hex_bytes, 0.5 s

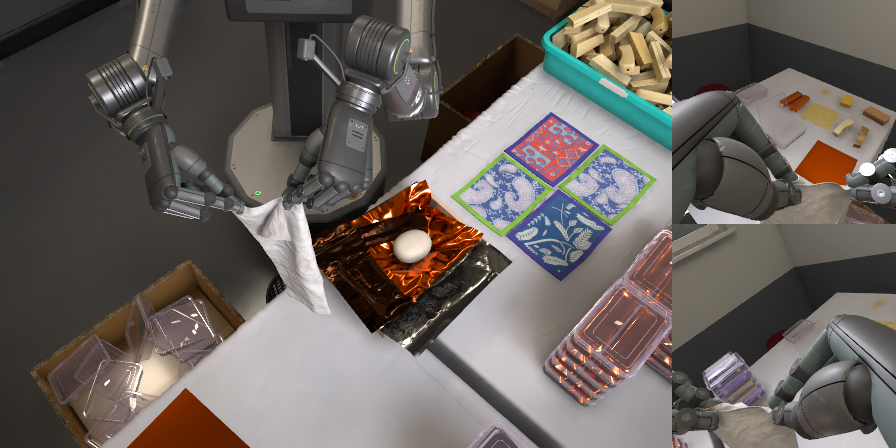R -137 710 495, 85 51 -16, -18 -1 -98, 0, tips 13 50 148, 22 60 149, 8 54 74, -12 51 67, -26 49 60. L -49 693 496, -59 80 -13, -20 2 98, 0, tips 17 -45 149, 20 -60 149, 8 -54 75, -12 -51 67, -26 -50 60. Camera 1842, 2 84 55, 100 -2 0

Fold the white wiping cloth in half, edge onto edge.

8357DC7CA8368057F7FFF80080080080080080080080080080080080080080080082F8237D17EA7F0819FFF800800800800800800800800800800800800800800800
